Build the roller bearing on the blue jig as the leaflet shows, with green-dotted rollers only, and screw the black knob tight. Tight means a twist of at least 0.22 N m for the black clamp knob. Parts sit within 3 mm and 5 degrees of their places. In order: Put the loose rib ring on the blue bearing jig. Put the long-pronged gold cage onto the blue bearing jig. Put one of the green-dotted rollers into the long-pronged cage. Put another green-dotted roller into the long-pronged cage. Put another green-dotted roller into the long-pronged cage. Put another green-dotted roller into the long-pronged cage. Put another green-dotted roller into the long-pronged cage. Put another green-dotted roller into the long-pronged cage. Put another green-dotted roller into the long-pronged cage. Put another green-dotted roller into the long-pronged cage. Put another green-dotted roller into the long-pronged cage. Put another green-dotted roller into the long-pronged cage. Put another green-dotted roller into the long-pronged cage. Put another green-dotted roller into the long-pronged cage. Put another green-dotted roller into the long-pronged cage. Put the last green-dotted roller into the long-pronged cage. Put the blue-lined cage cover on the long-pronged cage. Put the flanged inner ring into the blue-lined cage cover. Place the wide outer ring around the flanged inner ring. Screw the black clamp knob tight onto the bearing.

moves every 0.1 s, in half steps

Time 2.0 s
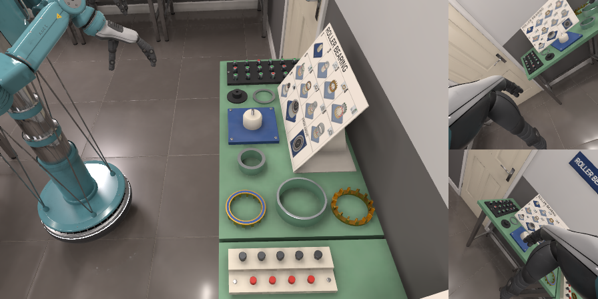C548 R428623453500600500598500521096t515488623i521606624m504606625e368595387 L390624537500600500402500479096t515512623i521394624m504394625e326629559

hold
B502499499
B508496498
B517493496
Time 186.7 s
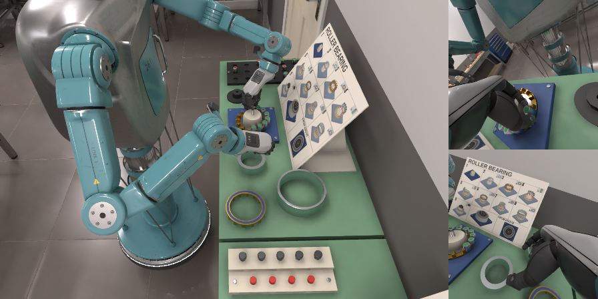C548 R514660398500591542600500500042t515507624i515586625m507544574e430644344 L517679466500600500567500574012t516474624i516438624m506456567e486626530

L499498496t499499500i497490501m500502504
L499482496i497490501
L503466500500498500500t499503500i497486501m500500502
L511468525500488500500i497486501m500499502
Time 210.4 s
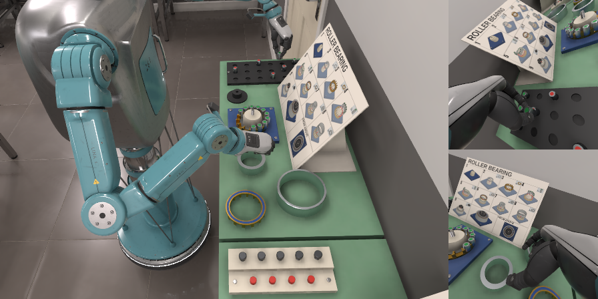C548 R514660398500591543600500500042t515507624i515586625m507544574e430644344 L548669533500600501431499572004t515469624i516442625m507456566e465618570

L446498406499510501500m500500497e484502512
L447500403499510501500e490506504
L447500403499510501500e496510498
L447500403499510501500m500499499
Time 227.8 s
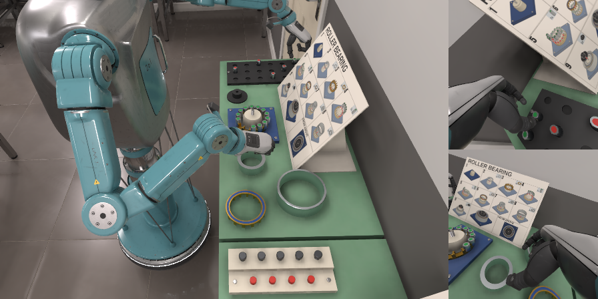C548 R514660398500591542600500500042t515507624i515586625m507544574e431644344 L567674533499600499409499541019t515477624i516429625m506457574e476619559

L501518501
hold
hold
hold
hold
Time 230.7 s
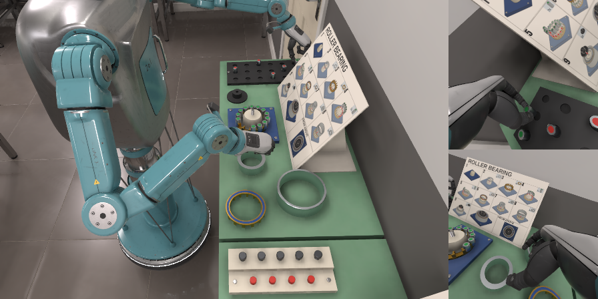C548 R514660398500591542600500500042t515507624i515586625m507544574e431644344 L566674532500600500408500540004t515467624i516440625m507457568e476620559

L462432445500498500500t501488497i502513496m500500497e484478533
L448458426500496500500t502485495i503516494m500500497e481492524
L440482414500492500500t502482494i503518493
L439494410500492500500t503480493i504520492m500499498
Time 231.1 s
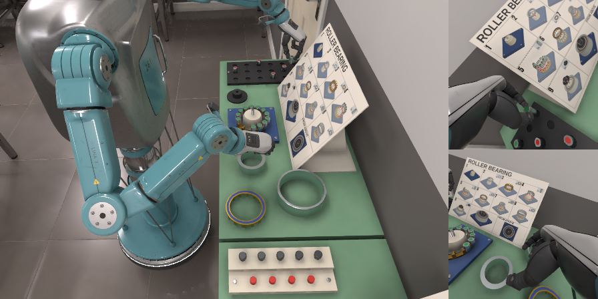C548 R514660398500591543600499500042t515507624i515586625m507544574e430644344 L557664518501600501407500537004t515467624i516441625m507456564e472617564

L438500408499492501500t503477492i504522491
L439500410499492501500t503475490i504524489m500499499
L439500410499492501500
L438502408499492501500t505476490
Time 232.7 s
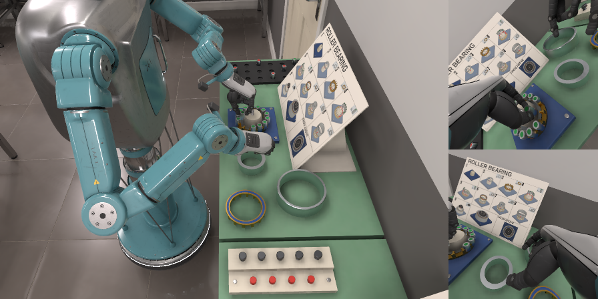C548 R514660398500591542600500500042t515507624i515586625m507544574e430644344 L508669447500600501401500516004t516467624i515440625m507455563e479638522

L496530496
L500512500t501483494i503518493
Lt501490497i502511496m500500499
hold
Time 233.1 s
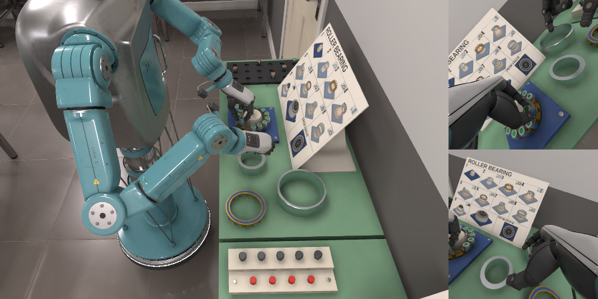C548 R514660398500591542600500500042t515507624i515586625m507544574e430644344 L507673446500600501401500516005t516467624i516440625m507455563e477640522

L500500500
hold
hold
L499504501497500497500
L498508504498500494500
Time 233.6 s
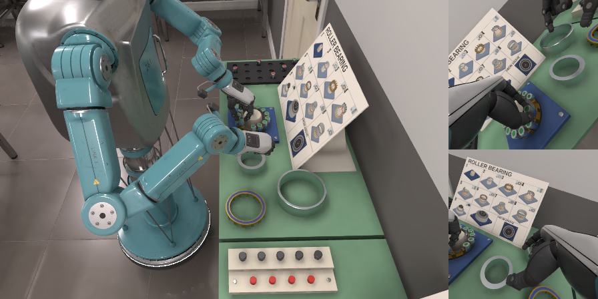C548 R514660398500591543600500500042t515507624i515586625m507544574e430644344 L507673446500600500401501516005t516468624i516440625m507455562e477640522

L498512504
L500516503499500499500
L501522501
L501524501
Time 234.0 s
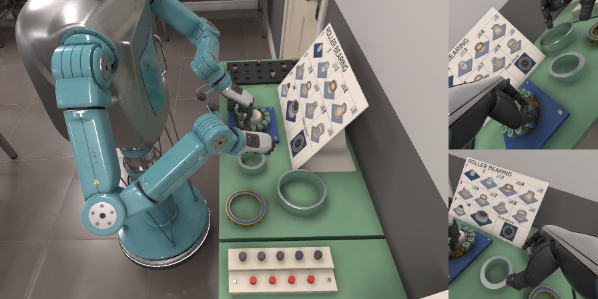C548 R514660398500591543600500500042t515507624i515586625m507544574e430644344 L507677447502600499401503516005t516468624i516440625m507455562e475641524

L500516500
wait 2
Lt500492498i501508498
Lt500497499i500503499
Lt500501500i500499500
Lt500501500i500499500
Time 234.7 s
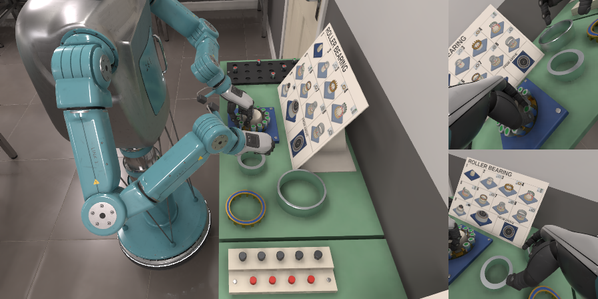C548 R514660398500591542600500500042t515507624i515586625m507544574e430644344 L507679447502600499401503516007t516469624i515439625m507455562e475642524

Lt500502500i500499500
Lt500502500i500498500
Lt500504500i499496500
L500500500t500503500
Lt500501500i499495500
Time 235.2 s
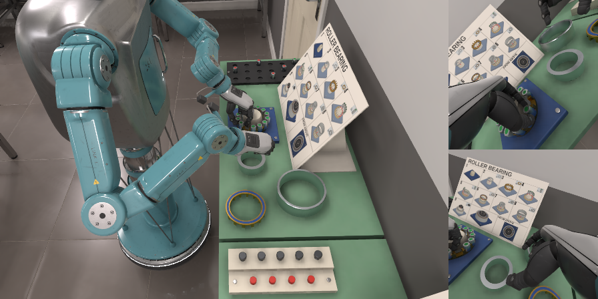C548 R514660398500591543600500500042t515507624i515586625m507544574e430644344 L507679447502600499401503516012t516473624i515437625m507455562e475642524

hold
L501496501i500495500
L501480501
L503460503
L508444509
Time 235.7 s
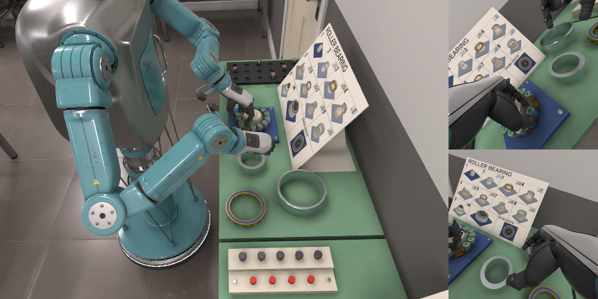C548 R514660398500591542600500500042t515507624i515586625m507544574e430644344 L507675447503600499401503516014t516472624i515433625m507455562e476641524

L513440521t500504500i500496500m500501504e523474511
L530456549500492500500i500498500m500502507
L546480577500486500500m500501509
L556494594501482501500
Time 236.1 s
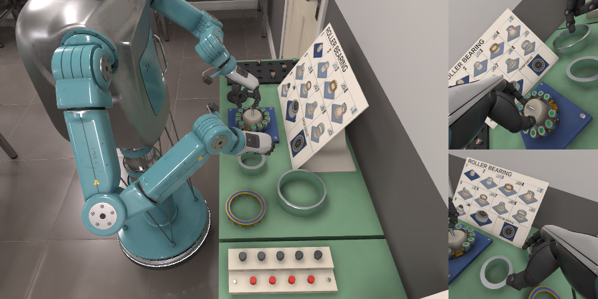C548 R514660398500590543600500500042t515507624i515586625m507544574e430644344 L513666456503600499401503511017t515476624i515430625m507457569e478637530

L556498597501480501500m499499505
L558500596500478500500e487480564
L558502596500478500500e488478562
R500500500 L558500596500480500500m500500501
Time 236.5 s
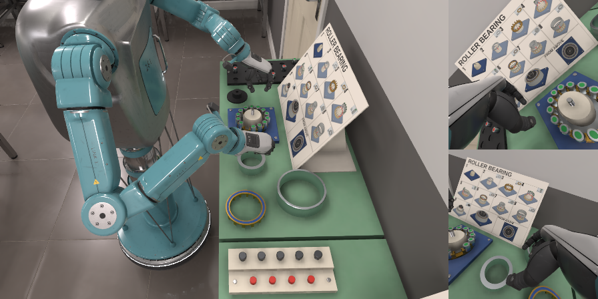C548 R514660398501591543600499500042t515507624i515586625m507544574e430644344 L525666476502600499400502496018t515476624i515430625m506456573e476633544

L556500594500480500500
L556500594500480500500
L556500594500478500500
L558500596500478500500
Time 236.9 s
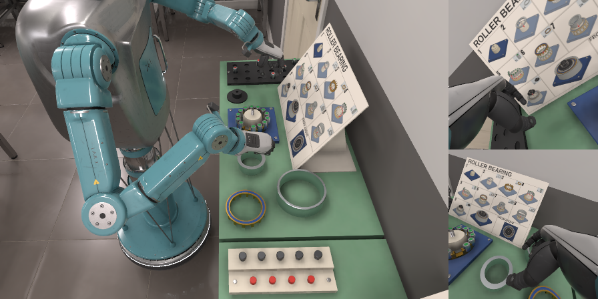C548 R514660398500591543600500500042t515507624i515586625m507544574e430644344 L537666496502600499402501481018t515476624i515430625m506457574e473630553

L559500594500480500500e495476528
L556500594501480501500e498476525
L556500594500478500500e500478518
L556500594500478500500
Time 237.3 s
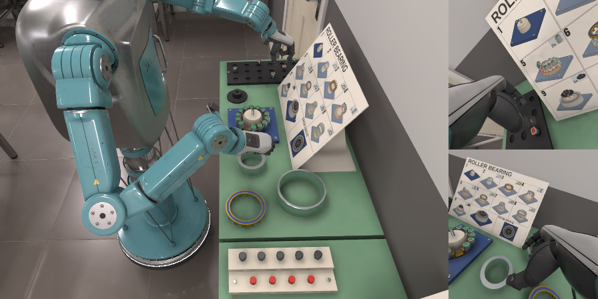C548 R514660398500591542600500500042t515507624i515586625m507544574e430644344 L549666516501600500406500467018t515476624i515430625m506457574e472625558

L558498596500480500500
L558500596500480500500
L555504593501480499500
L549524580501486499500
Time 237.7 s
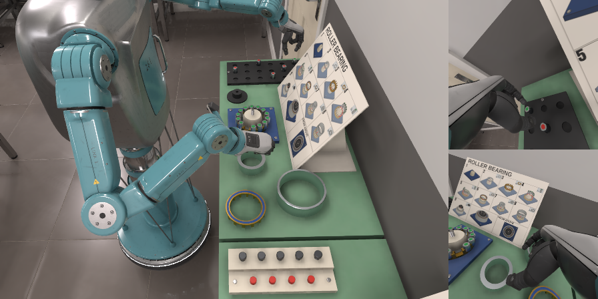C548 R514660398500591542600500500042t515507624i515586625m507544574e430644344 L561666536500600499412500453018t515476624i515430625m506457574e474622559

L540542563501492499500
L523550538
L509542516
L501526501
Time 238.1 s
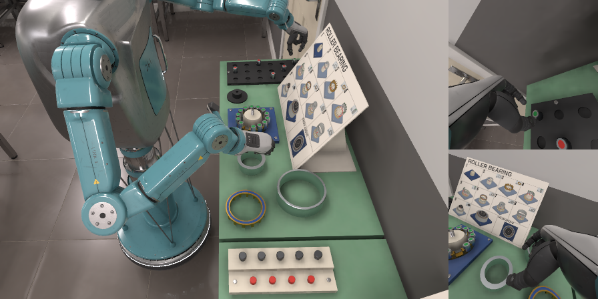C548 R514660398500591542600500500042t515507624i515586625m507544574e430644344 L567675545500600500413500450018t515476624i515430625m506457574e475623556

L500510500
hold
L500502500
hold
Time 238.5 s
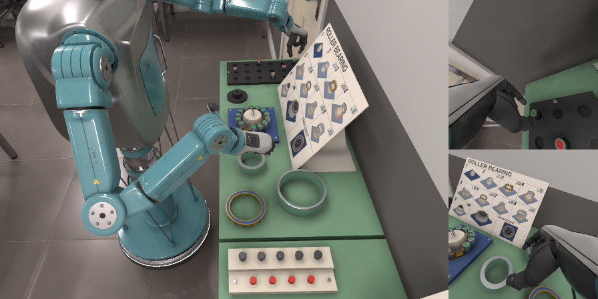C548 R514660398500591542600500500042t515507624i515586625m507544574e430644344 L567676545501600500413500450018t515476624i515430625m506457574e475624556

hold
hold
L501514499
L501526499499500501500
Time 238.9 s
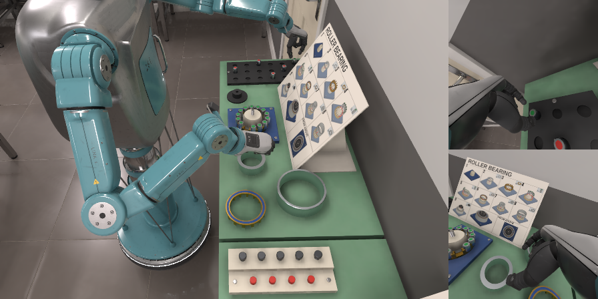C548 R514660398500591542600500500042t515507624i515586625m507544574e430644344 L567678545500600500413500450018t515476624i515430625m506457574e475624555

L501532499
L501528499
L500520500
hold
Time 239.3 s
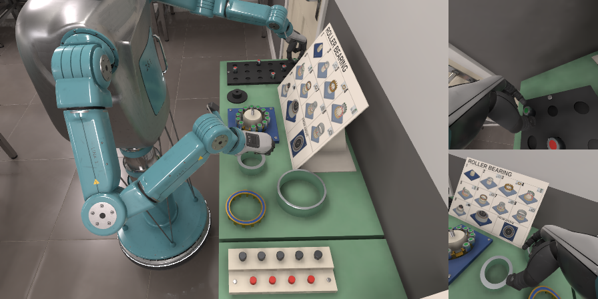C548 R514660398500591542600500500042t515507624i515586625m507544574e430644344 L567683545500600499413500450018t515476624i515430625m506457574e476626553

hold
Lt500498500i500501500
Lt500496500i500503500
hold
Lt500496500i500503500
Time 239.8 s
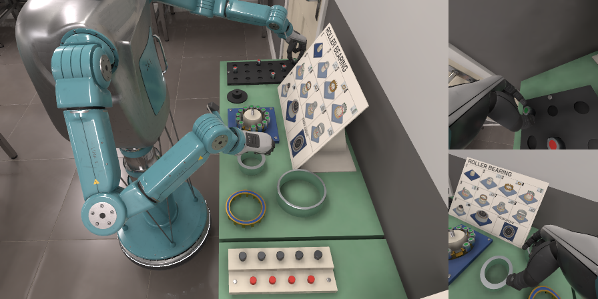C548 R514660398500591542600500500042t515507624i515586625m507544574e430644344 L567683545500600499413500450013t516473624i516432625m506457574e476626553

Lt500497500i500503500
Lt499497500i499503500
Lt499497500i499503500
Lt500497500i500504500
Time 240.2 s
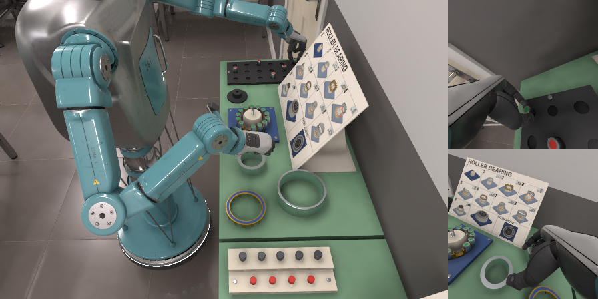C548 R514660398500591542600500500042t515507624i515586625m507544574e430644344 L567683545500600499413500450008t515469624i515435625m506457574e476626553

Lt500497500i500504500
Lt500496500i500504500
Lt500501500i500502500
Lt501492497i502508497m500500499
